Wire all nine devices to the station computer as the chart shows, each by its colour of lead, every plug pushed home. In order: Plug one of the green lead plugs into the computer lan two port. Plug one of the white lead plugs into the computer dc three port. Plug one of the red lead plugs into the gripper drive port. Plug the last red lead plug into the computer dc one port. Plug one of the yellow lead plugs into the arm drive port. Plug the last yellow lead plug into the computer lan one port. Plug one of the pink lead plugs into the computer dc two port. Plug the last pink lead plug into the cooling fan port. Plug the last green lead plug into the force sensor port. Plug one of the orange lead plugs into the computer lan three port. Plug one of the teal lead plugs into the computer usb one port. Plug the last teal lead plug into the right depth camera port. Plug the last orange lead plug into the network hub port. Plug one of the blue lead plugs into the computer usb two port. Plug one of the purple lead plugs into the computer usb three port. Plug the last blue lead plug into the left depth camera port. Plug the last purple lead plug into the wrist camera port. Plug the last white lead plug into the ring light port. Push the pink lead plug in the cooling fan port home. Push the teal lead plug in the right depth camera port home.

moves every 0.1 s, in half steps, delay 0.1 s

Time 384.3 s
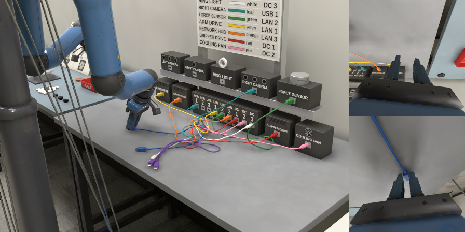C522 R448660620463591521450499413018e446586535 L419626678530594514460500592034e369586598

R525460485481528521500 L535534410495532509500
R537466482474536530500 L541540399497540510500
R539472480469538533500 L539542397497546511500
R541472483469538534500 L539544397497550511500
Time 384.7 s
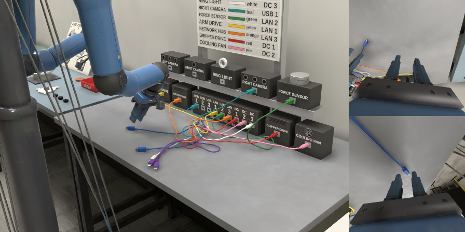C522 R455652616450585516433473431026e449586538 L427635656524597503488500599034e360584595

R540466485468536536500 L539544397499552510500
R542460485468532538500 L541544399499550510500
R542460485468530536500 L541546404500546508500
R533466489475522528500 L546546416501534504500
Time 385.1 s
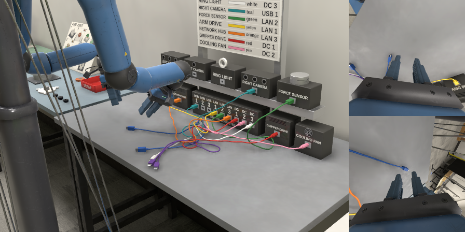C522 R465643613431571513431440460026e457584545 L436645634516599496526500597034e355584601

R523472492484514520500 L547544428501520502500
R511484497492506512500 L539534447
L527524466498502499500
R498500499 L515512484
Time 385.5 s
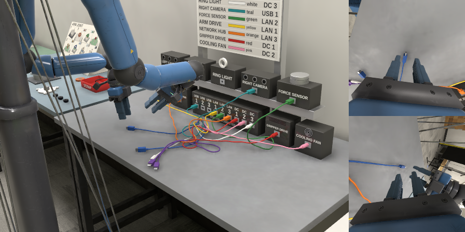C522 R468640612424564512435430470026e461583547 L444653622513599495535500594034e359585607

hold
hold
hold
hold
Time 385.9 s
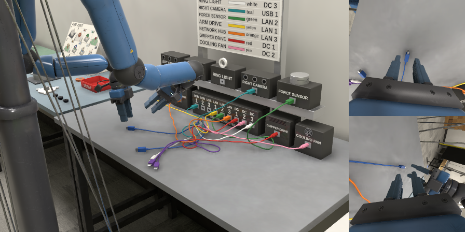C522 R468640612425565512435430469026e461583547 L445653621514599495535500594034e359585607

L502498501500500500482
hold
L500500500
hold
hold
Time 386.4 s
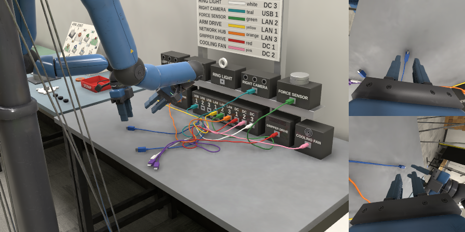C522 R468640612425565512435430469026e461583547 L445653621514599495535500594019e360585607

hold
L498500499
L491510503
L483520507500502500500
L481534509
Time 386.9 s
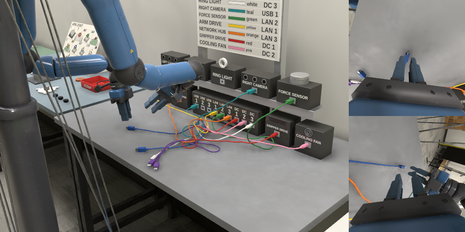C522 R468640612425565512435430469026e461583547 L444655622514599495535500594016e358585606

L483544507501502498500
L491538503
L498526499500500500500
L500514500
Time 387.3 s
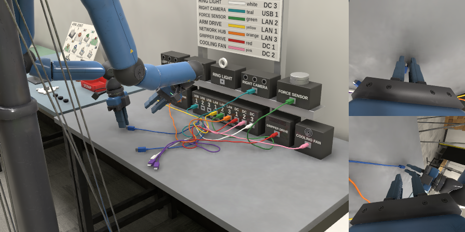C522 R468640612425565512435430469026e461583547 L441663623514599495536500593016e358585606

L500504500
hold
hold
hold
hold
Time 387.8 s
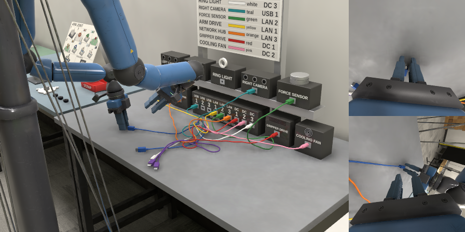C522 R468640612425565512435430469026e461583547 L441664623514599495536500593016e358585606

hold
L499498498
hold
L500500500
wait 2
L500500500500500500484
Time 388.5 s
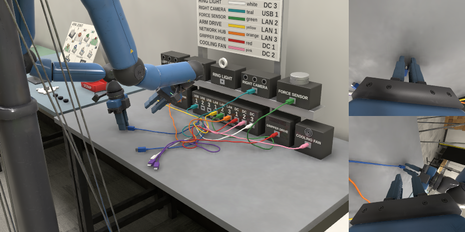C522 R468640612425565512435430469026e461583547 L441664623514599495536500593016e358585606

hold
hold
hold
hold
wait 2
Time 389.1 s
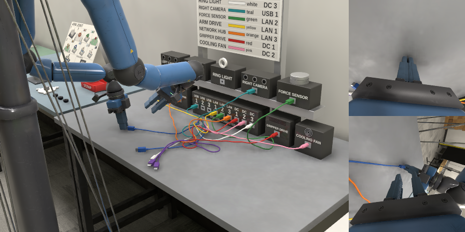C522 R468640612425565512435430469026e461583547 L441664623514599495536500593003e358585606

hold
L500490500
L502472501501502498500
L509468505507512490500
L521480513518526474500
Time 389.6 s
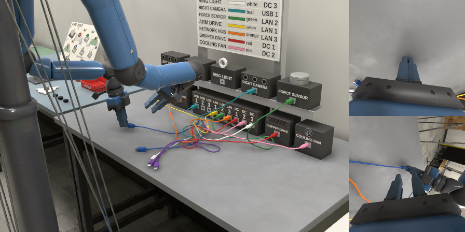C522 R468640612425565512435430469026e461583547 L442660624517598496540497592003e356585605

L528488517527536466500
L528486517532540464500
L527482514534542464500
L524478509535542467500
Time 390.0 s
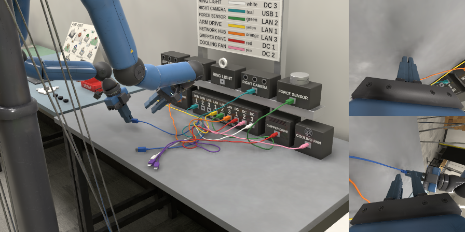C522 R468640612425565512435430469026e461583547 L448657627543590508560465572003e348582604

L524474505537540467500
L521470500539540468500
L515470498535534473500
L509476497527524481500
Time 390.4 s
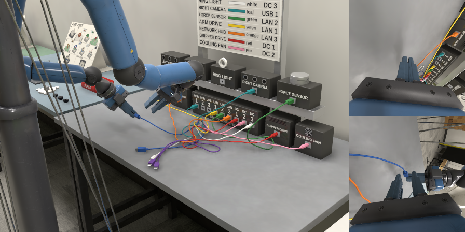C522 R468640612425565512435430469026e461583547 L453650627566574516565434539003e340580603

L506484495516516488500
hold
L500498500
hold
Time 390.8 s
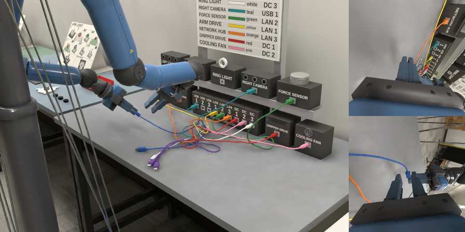C522 R468640612425565512435430469026e461583547 L453648627571569516564429529003e339579603

hold
R487506509498500499500
R475512520
R470516524 L500500500501500498500
R467518526501502498500
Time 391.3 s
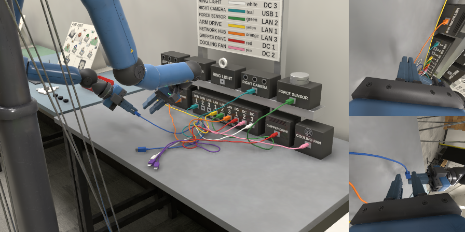C522 R464642615425565511435430470026e460582549 L453648627571569516563428529003e339579603

R468520524
R470520516
R476516510
R482514503
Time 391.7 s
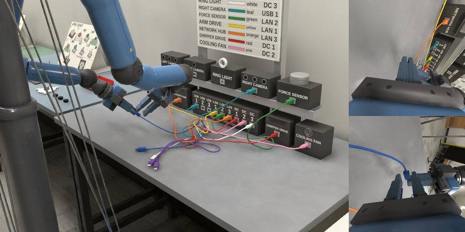C522 R457646619425565512435430470026e458582550 L453648627571569516563428529003e338579603

R490508499
hold
R500500500
hold
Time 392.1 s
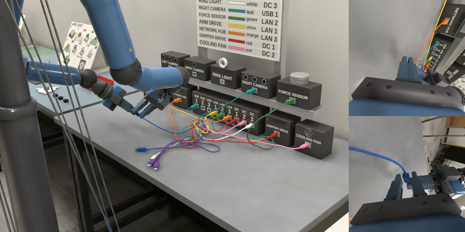C522 R455648619425565512434431470026e458583549 L453648627571569516563428529003e338579603

R500500500498500499474
R502500501
R501502502
hold
hold
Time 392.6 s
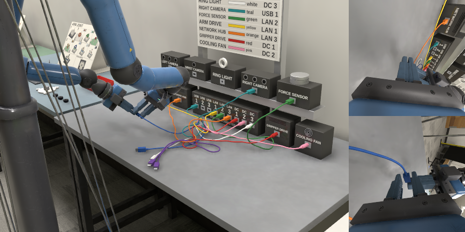C522 R456648620425566511434430471017e458582550 L453648627571569516563428529003e339579603

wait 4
L498498499500500500531
hold
hold
hold
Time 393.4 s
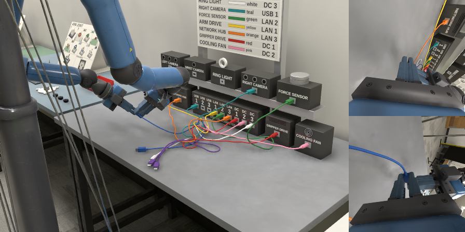C522 R456648620425566511434430471015e458582550 L453648627571569516563428529011e339579603

hold
hold
hold
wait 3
L498498506
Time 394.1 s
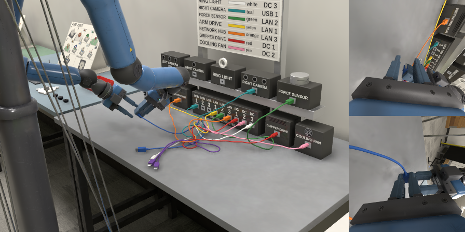C522 R456648620425566511434430471015e458582550 L453648627571569516563428529034e338579603

L491496516499500502500
R508504502497506495500 L482490532497496503500
R522510509490514484500 L474482553495490503500
R539514516485526473500 L465478567486476504500
